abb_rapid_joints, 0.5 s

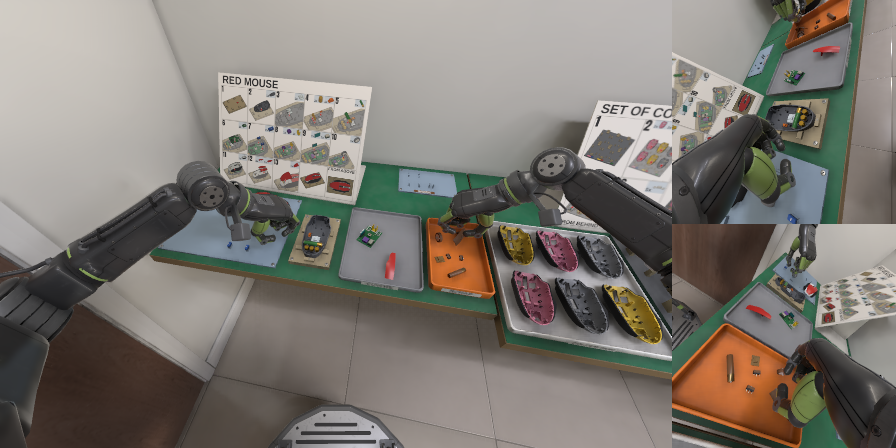R joints 60 58 -60 85 104 -71 -56, 497 -285 44, 0 -1 -100, 28 96 -1, 6, tips 17 32 107, 18 62 108, 6 44 74, -10 40 66, -22 39 60. L joints 53 43 -54 104 68 -69 -8, 492 132 40, 3 6 -100, -55 83 3, 5, tips 17 -32 107, 18 -62 108, 6 -44 74, -10 -40 66, -22 -39 60. Torso joints 381. Base. Head 0 48. Camera 102 -1 523, 67 0 -74, 0 -100 0
T_ROB_R: MoveAbsJ [60.4,58.2,-60.0,84.7,104.4,-70.8,-56.4], vmax, fine, tool0;
T_ROB_R: g_MoveTo 5.6;
T_ROB_R: Set_thumb [17.0,32.3,106.6];
T_ROB_R: Set_index [17.9,62.0,107.5];
T_ROB_R: Set_middle [6.4,43.6,74.3];
T_ROB_R: Set_ring [-9.9,40.1,66.0];
T_ROB_R: Set_little [-21.6,38.9,59.8];
T_ROB_L: MoveAbsJ [53.2,43.1,-54.3,104.4,67.5,-68.6,-7.7], vmax, fine, tool0;
T_ROB_L: g_MoveTo 5.2;
T_ROB_L: Set_thumb [17.5,-32.5,106.6];
T_ROB_L: Set_index [18.3,-61.7,108.1];
T_ROB_L: Set_middle [6.4,-43.7,74.0];
T_ROB_L: Set_ring [-9.9,-40.1,66.2];
T_ROB_L: Set_little [-21.6,-38.7,59.8];
Set_torso [380.5];
Set_base [0.0,0.0,0.0];
Set_head [-0.1,47.9];

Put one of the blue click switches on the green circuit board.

T_ROB_R: g_MoveTo 5.3;
T_ROB_R: Set_thumb [17.1,32.0,107.1];
T_ROB_R: Set_index [18.0,61.1,107.3];
T_ROB_R: Set_middle [6.3,43.5,74.1];
T_ROB_R: Set_ring [-10.0,40.2,65.8];
T_ROB_R: Set_little [-21.4,38.9,59.9];
T_ROB_L: MoveAbsJ [49.9,47.6,-52.6,111.5,53.3,-71.7,16.6], vmax, fine, tool0;
T_ROB_L: g_MoveTo 5.6;
T_ROB_L: Set_thumb [17.4,-32.5,106.9];
T_ROB_L: Set_index [18.2,-61.9,108.1];
T_ROB_L: Set_middle [6.1,-43.8,74.9];
T_ROB_L: Set_ring [-10.0,-39.4,65.9];
T_ROB_L: Set_little [-21.1,-38.4,59.3];
Set_base [-0.1,0.2,0.0];
Set_head [-0.3,47.8];
